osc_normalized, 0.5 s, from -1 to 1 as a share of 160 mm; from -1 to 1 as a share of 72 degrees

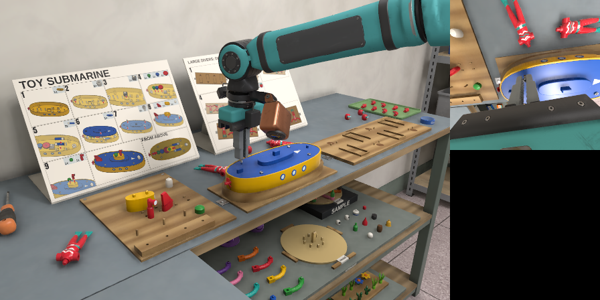R 711 -32 84, 0 0 -100, -21 -98 0, 7. Base. Camera 255 755 460, 50 -78 -38, -84 -54 -1

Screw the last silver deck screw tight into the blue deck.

[0.007, 0.009, -0.017, 0.000, 0.000, 0.000, 0.99, 0.000, 0.000, 0.000]
